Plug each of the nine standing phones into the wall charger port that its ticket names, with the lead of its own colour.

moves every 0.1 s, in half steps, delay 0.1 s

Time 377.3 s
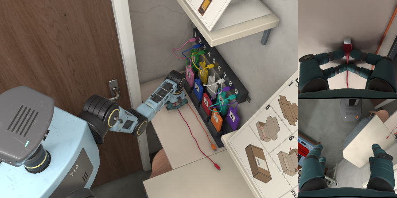C554 R468671278500600500549500587112t519434631i519566631m481566631r481434631e408639237 L514814468499600502592500539008t519512606i519488607m481494609r481506609e468753407

L498460499t500491494i500515489m500518484r500482484
L497450498t500492495i500512491m500516486r500485486
L497458498t500494497i500510493m500513489r500487489
Lt500496498i500507495m500511492r500489492
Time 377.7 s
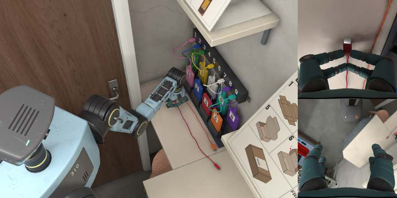C554 R468671278500600500549500587112t519434631i519566631m481566631r481434631e407639237 L514808468499600502592500539009t519512606i519487607m481494609r481506609e468753406

Lt500498499i500505497m500508494r500492494
Lt500500501i500502499m500505497r500495497
hold
Lt500499500
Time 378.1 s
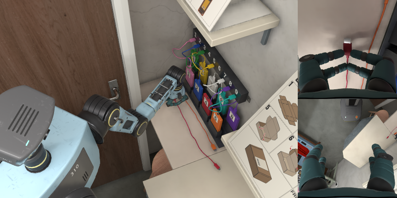C554 R468671278500600500549501587112t519434631i519566631m481566631r481434631e408639237 L514807468499600502592500539010t519513608i519486608m481494610r481506610e468753406

L498500499
L498514499
L498528499
L498536499
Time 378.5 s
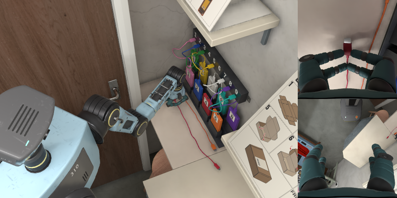C554 R468671278500600500549500587112t519434631i519566631m481566631r481434631e407639237 L514809468499600502592500539011t519513608i519486608m481494610r481506610e468753406

L497532500
L497522500t500499500i500501499m500501497r500499497
Lt500503501i500498500m500494499r500506499
L497502498t500504501i500496501m500489500r500511500
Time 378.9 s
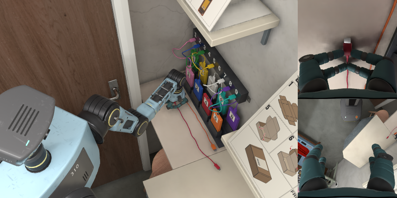C554 R468671278500600500549501587112t519434631i519566631m481566631r481434631e408639237 L514813468499600502592501539011t519513608i519486608m481493609r481506609e468753407

Lt500504500r500511500
Lt500503500m500493500
Lt500501500
hold
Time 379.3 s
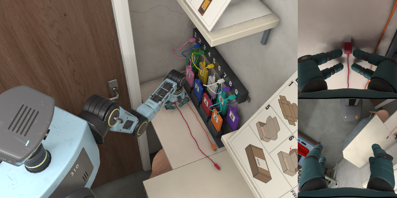C554 R468671278500600500549500587112t519434631i519566631m481566631r481434631e407639237 L514813468499600502592500539019t519518609i519483609m481483609r481517609e468753406

L497500500
L499504502500498500500
L498510503501496498500
L498512503
L497512500
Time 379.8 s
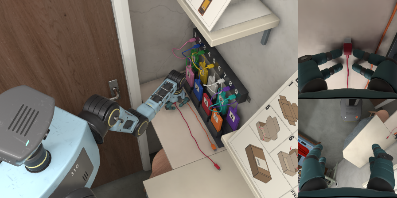C554 R468671278500600500549500587112t519434631i519566631m481566631r481434631e408639237 L514814469499600502592500540019t519518609i519482609m481482609r481518609e469753407

L497508500500498500500
L497508500r500500501
hold
Lt500495500i500504500m500504501r500496501
hold
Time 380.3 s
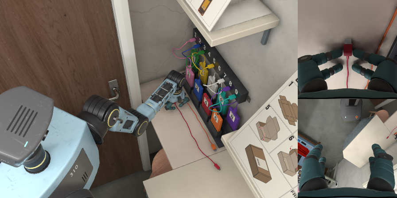C554 R468671278500600500549500587112t519434631i519566631m481566631r481434631e408639237 L514814469499600502591500540019t519518609i519483609m481482608r481518608e469753407

Lt500495500i500505500m500504501r500496501
Lt500501500i500499500m500504501r500496501
Lm500504501r500496501
Lm500504501r500496501
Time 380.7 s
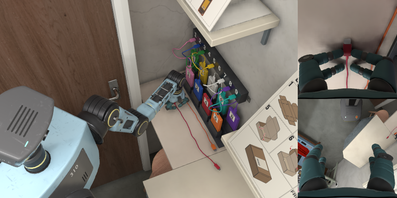C554 R468671278500600500549500587112t519434631i519566631m481566631r481434631e408639237 L514814469499600502591500541013t519514609i519485609m481487608r481513608e469753407

Lm500504501r500496501
Lm500504501r500496501
Lm500504501r500496501
Li500499501m500504501r500496501
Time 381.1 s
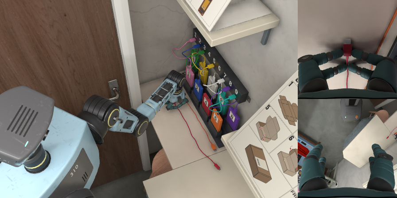C554 R468671278500600500549500587112t519434631i519566631m481566631r481434631e408639237 L514815469499600502591500541014t519515608i519485608m481493608r481508608e469753407

Lr500496501
Lm500504501
Lr500496501
Lm500505500r500495500
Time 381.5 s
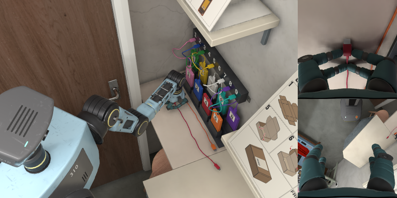C554 R468671278500600500549500587112t519434631i519566631m481566631r481434631e408639237 L514814469500600502591500541015t519515609i519484609m481494609r481506609e469753407

hold
Lt500498499i500504498m500504497r500496497
Lt500493495i500512492m500511490r500489490
Lt500488491i500518486m500517483r500483483
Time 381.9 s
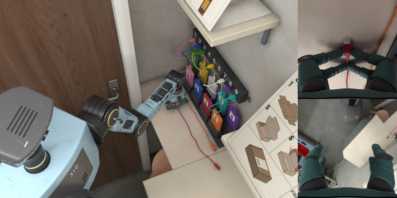C554 R468671278500600500549500587112t519434631i519566631m481566631r481434631e408639237 L514814469500600502591500541015t519515609i519484609m481494610r481506610e469753407

Lt500488491i500518485m500519482r500481482
Li500516487m500518483r500482483
L498504499
L498502499
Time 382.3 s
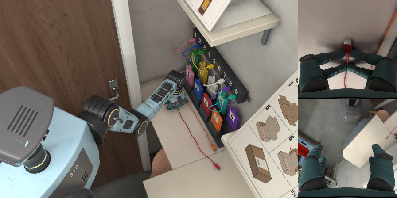C554 R468671278500600500549500587112t519434631i519566631m481566631r481434631e408639237 L514815469499600502591500541008t519513606i519488606m481495608r481506608e469753407

L498498499
L498488499
L498476499
L496460499t500491494i500514489m500517485r500483485
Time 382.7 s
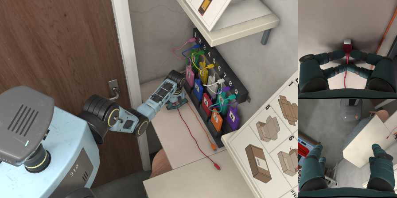C554 R468671278500600500549500587112t519434631i519566631m481566631r481434631e408639237 L514814469499600502591500541008t519512606i519488606m481494608r481505608e469753407

L496450499t500493496i500512492m500515488r500486488
L496458499t500495497i500509494m500512491r500488491
Lt500497499i500506496m500510493r500491493
Lt500499500i500504498m500507496r500493496
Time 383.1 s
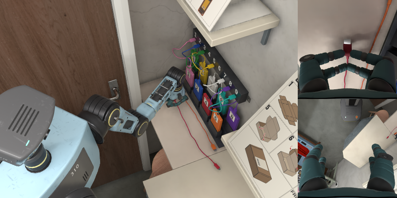C554 R468671278500600500549500587112t519434631i519566631m481566631r481434631e407639237 L514808469499600502591500541009t519512606i519487607m481494609r481506609e469753406

Lt500500501i500502499m500506496r500494496
L498498499m500507496r500493496
Lt500498500i500503498m500508495r500492495
L497508498t500498499i500504498m500508494r500492494
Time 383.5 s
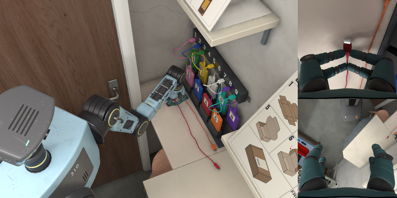C554 R468671278500600499549501587112t519434631i519566631m481566631r481434631e408639237 L514807469499600502591500541008t519512607i519488607m481494610r481506610e469753406

L497526498t500497498i500505497m500509493r500491493
L497538500m500510493r500490493
L497538500t500496498i500506496m500510492r500490492
L497528500t500497498i500505496m500508493r500492493
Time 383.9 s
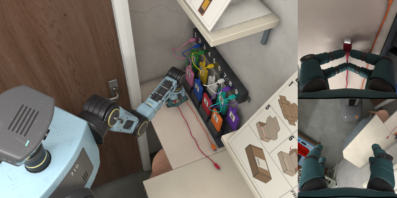C554 R468671278500600500549500587112t519434631i519566631m481566631r481434631e408639237 L514811469499600502591500541007t519512607i519488608m481494610r481506610e469753406

L498516499t500501500i500500498m500500496r500500496
Lt500506502i500495501m500490499r500510499
Lt500507502i500493502m500487500r500513500
Lt500507502i500492503
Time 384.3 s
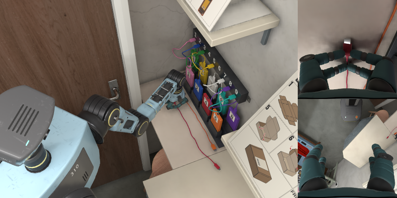C554 R468671278500600500549500587112t519434631i519566631m481566631r481434631e408639237 L514813469499600502591500541010t519513607i519487607m481492608r481508608e469753406

Li500496501
Lt500501500
hold
L497494498t500499500
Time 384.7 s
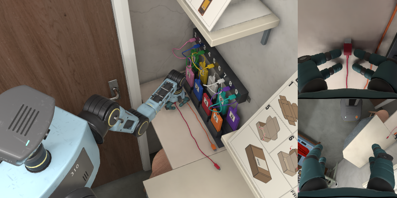C554 R468671278500600500549501587112t519434631i519566631m481566631r481434631e408639237 L514814469499600502591500541023t519520609i519481609m481481609r481519609e469753406

L496486499
L497476500
L497466500
L498468499
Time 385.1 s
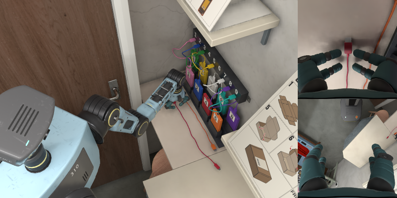C554 R468671278500600500549500587112t519434631i519566631m481566631r481434631e408639237 L514812469499600502591500541022t519519609i519481609m481481609r481519609e469753406

L498476499
hold
hold
hold
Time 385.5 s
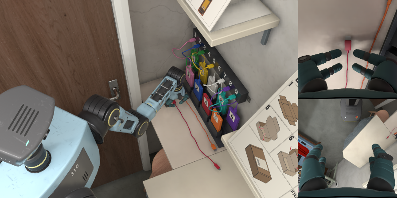C554 R468671278500600500549500587112t519434631i519566631m481566631r481434631e408639237 L514808469499600502591500541022t519519609i519481609m481481609r481519609e469753406

hold
L498506499495500497500
L498514499489500495500
L498522499489500495500
L497524498
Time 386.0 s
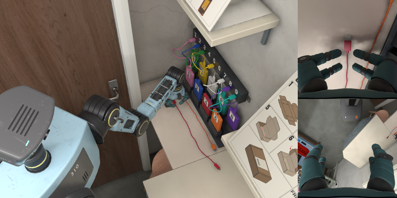C554 R468671278500600500549500587112t519434631i519566631m481566631r481434631e408639237 L514810469501600499591500541022t519519609i519481609m481481609r481519609e469753407

L497524498502500501500
L498520499509500504500
L498520499509500504500
L498518499
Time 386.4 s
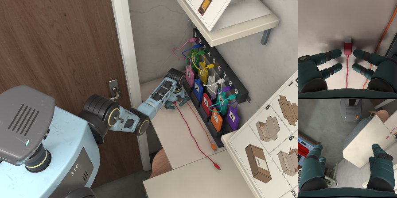C554 R468671278500600500549501587112t519434631i519566631m481566631r481434631e408639237 L514814469500600499591500541022t519519609i519481609m481481609r481519609e470752407

L497514498504500501500
hold
Lt500495500i500505500m500504500r500496500
Lm500504501r500496501
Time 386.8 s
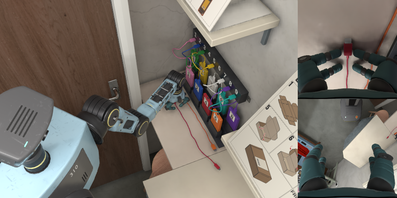C554 R467671278500600500549500587112t519434631i519566631m481566631r481434631e408639237 L514814468500600502591499541019t519518609i519482609m481482608r481518608e470753406

Lt500495500r500496501
Lt500496500i500504500m500504501r500496501
Lt500501500i500499500m500504501r500496501
Lr500496501
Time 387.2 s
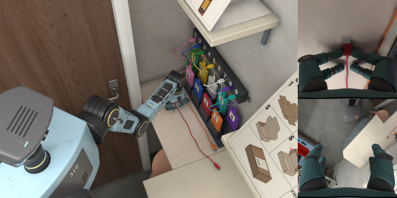C554 R468671278500600500549500587112t519434631i519566631m481566631r481434631e408639237 L514815468500600502591499541012t519513609i519485608m481487608r481514608e469753406

L497508500i500499501m500504502r500496502
Lt500501501m500503502r500497502
Lm500503502r500497502
Lm500504501r500496501
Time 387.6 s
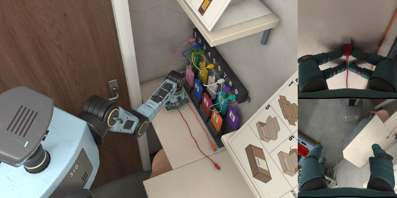C554 R468671278500600500549500587112t519434631i519566631m481566631r481434631e408639237 L514815468500600502591500541014t519515608i519485608m481492608r481509608e469753406

Lm500504501r500496501
Lm500504501r500496501
Lm500504501r500496501
Lm500504501
Lm500505500r500495500
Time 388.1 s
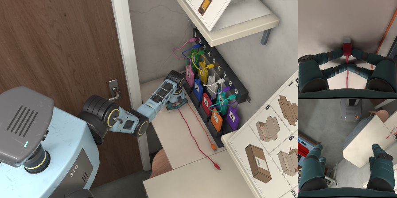C554 R468671278500600500549500587112t519434631i519566631m481566631r481434631e408639237 L514814468500600502591500541015t519515609i519484609m481494609r481506609e469753406

Li500501500m500501500r500499500
Lt500494497i500509495m500508494r500492494
Lt500489492i500516488m500514487r500486487
Lt500487489i500519483m500518482r500481482
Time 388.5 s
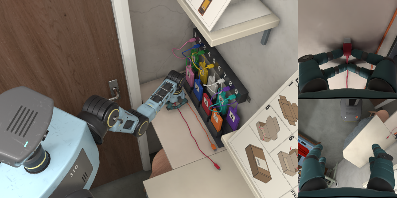C554 R468671278500600500549500587112t519434631i519566631m481566631r481434631e408639237 L514814468500600501591500541013t519514609i519486609m481494609r481506609e469753406

Lt500488490i500518485
Lm500518483r500482483
Lt500489492
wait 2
L497504500
L497500500
L497492500e493502503
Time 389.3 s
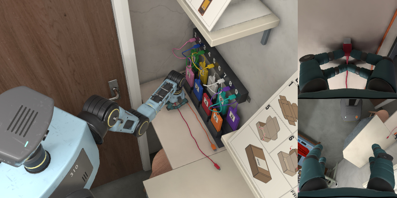C554 R468671278500600500549500587112t519434631i519566631m481566631r481434631e408639237 L514815468500600501591500541009t519513607i519487607m481494608r481506608e470753406

L497482500
L497468500
L497452498
L497452498
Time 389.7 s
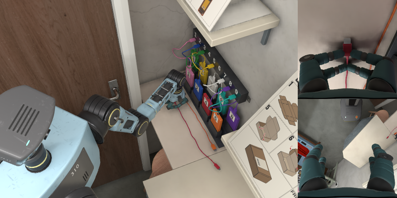C554 R468671279500600499549501587112t519434631i519566631m481566631r481434631e408639237 L514813469499600502591500541009t519513607i519487607m481494608r481506608e469753406

hold
hold
L497494500
hold
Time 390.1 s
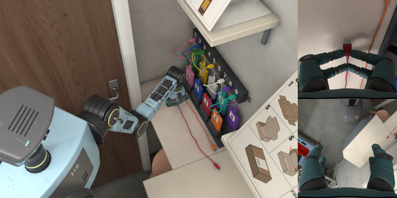C554 R468671278500600500549500587112t519434631i519566631m481566631r481434631e408639237 L514807468499600502591500541009t519513607i519487607m481494608r481506608e468753406

hold
hold
hold
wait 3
L494482498501500496500
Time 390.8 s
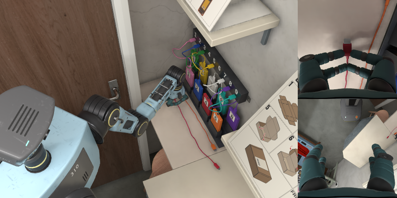C554 R468671278500600500549500587112t519434631i519566631m481566631r481434631e408639237 L514807469499600502591500541009t519513607i519487607m481494608r481506608e468753406

L487460493503502492500
L479432485508514486500
L470410476512528479500
L462388468519548474500e431526465
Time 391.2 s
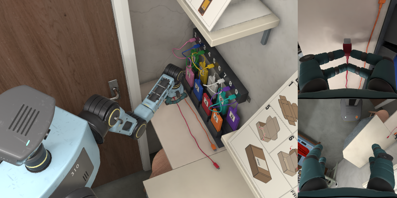C554 R468671278500600499549501587112t519434631i519566631m481566631r481434631e408639237 L512800467504600504593494537009t519513607i519487607m481494608r481506608e466755404

L456372461525564471500e418522466
L456362459534578470500e413516474
L458358460538586471500e417510482
L461356465543590474500e424502497
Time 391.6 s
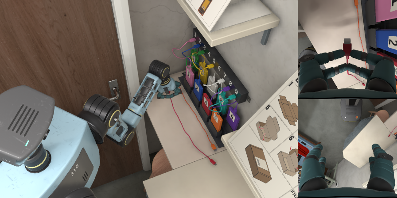C554 R468671278500600499549501587112t519434631i519566631m481566631r481434631e408639237 L507780462524596514597476502009t519513607i519487607m481494608r481506608e455759398

L465354470547590479500e420490519
L470352476549588483500e403472549
L475350480551586487500e390454574
L479354485549582491500e389434590
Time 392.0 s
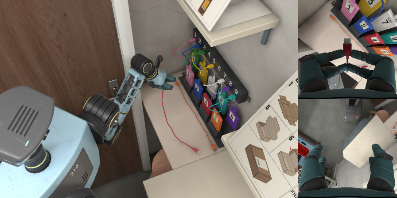C554 R468671278500600500549501587112t519434631i519566631m481566631r481434631e408639237 L502756458544587522582472450009t519513607i519487607m481494608r481506608e441758400

L484358491546576494500e397416596
L489370495540568499500e414404596
L495380497536560504500e433400590
L498396499530550507500e461412578
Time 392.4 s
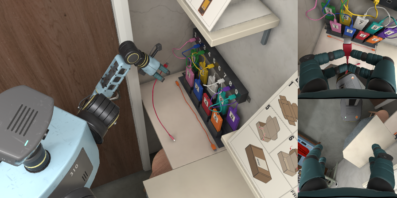C554 R468671278500600500549500587112t519434631i519566631m481566631r481434631e408639237 L499734457555580523554488416009t519513607i519487607m481494608r481506608e424746415

L500412500523540509500
L500430500514526505500
L500446500
L500466497
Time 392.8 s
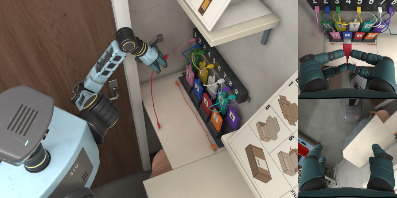C554 R468671278500600500549500587112t519434631i519566631m481566631r481434631e408639237 L499720457556580522535501406009t519513607i519487607m481494608r481506608e420733426

hold
hold
hold
hold
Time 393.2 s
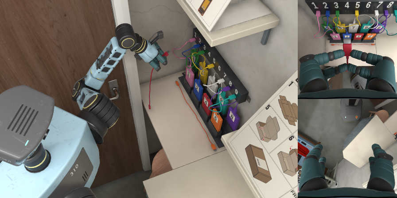C554 R468671278500600500549500587112t519434631i519566631m481566631r481434631e408639237 L500717457557580521534501406009t519513607i519487607m481494608r481506608e422731429

hold
hold
hold
hold
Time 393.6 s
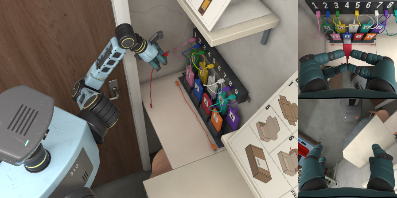C554 R468671278500600500549500587112t519434631i519566631m481566631r481434631e408639237 L500717457557580521534501406009t519513607i519487607m481494608r481506608e422731429

hold
hold
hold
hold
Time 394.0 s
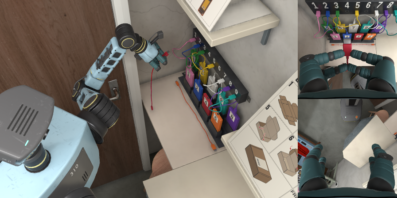C554 R468671278500600500549500587112t519434631i519566631m481566631r481434631e408639237 L500717457557580521534501406009t519513607i519487607m481494608r481506608e422731429

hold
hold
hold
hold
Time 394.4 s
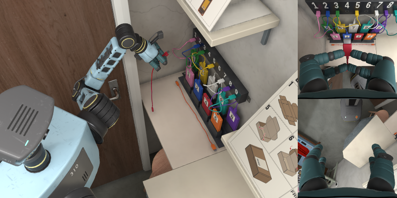C554 R468671278500600500549500587112t519434631i519566631m481566631r481434631e408639237 L500717457557580521534501406009t519513607i519487607m481494608r481506608e422731429

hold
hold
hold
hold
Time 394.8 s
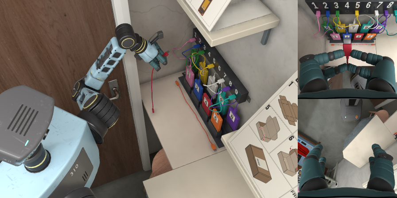C554 R468671278500600500549500587112t519434631i519566631m481566631r481434631e408639237 L500717457557580521534501406009t519513607i519487607m481494608r481506608e422731429

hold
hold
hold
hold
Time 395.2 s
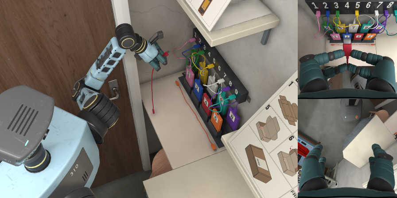C554 R468671278500600500549500587112t519434631i519566631m481566631r481434631e408639237 L500717457557580521534501406009t519513607i519487607m481494608r481506608e422731429

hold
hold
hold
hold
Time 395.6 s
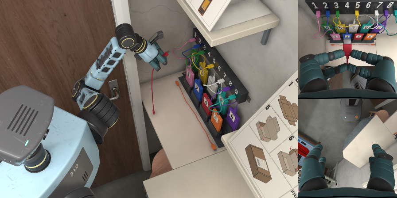C554 R468671278500600500549500587112t519434631i519566631m481566631r481434631e408639237 L500717457557580521534501406009t519513607i519487607m481494608r481506608e422731429

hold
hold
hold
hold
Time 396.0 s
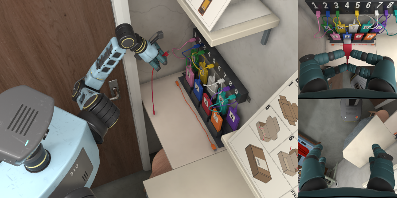C554 R468671278500600500549500587112t519434631i519566631m481566631r481434631e408639237 L500717457557580521534501406009t519513607i519487607m481494609r481505608e422731429

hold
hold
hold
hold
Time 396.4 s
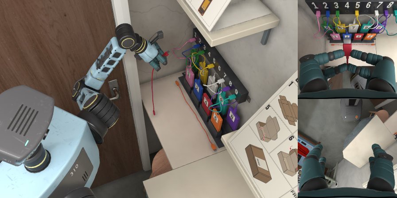C554 R468671278500600500549500587112t519434631i519566631m481566631r481434631e408639237 L500717457557580521534501406009t519513607i519487607m481494609r481505608e422731429

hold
L511512505502500501500
L526524511500500503500
L548528519500500507500
L564526524496500512500
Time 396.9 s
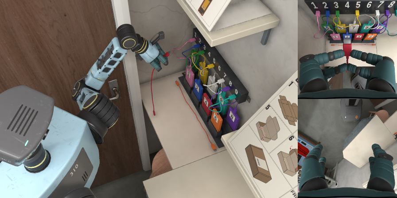C554 R468671278500600500549500587112t519434631i519566631m481566631r481434631e408639237 L501719458556580521534501406009t519513607i519487607m481494609r481505608e422732429

L573526528494500518500
L578528529492500521500
L576534528491500526500
L573540525490500527500
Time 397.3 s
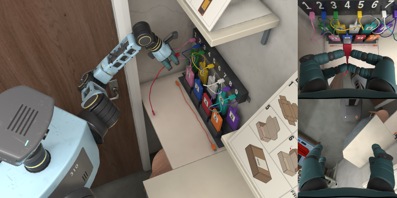C554 R468671278500600500549500587112t519434631i519566631m481566631r481434631e408639237 L514724463548586518534501406009t519513607i519487607m481494609r481505608e432725438

L569546525489500532500
L564552524488500533500
L560556523489500536500e591464524
L554556521489500536500e592466516
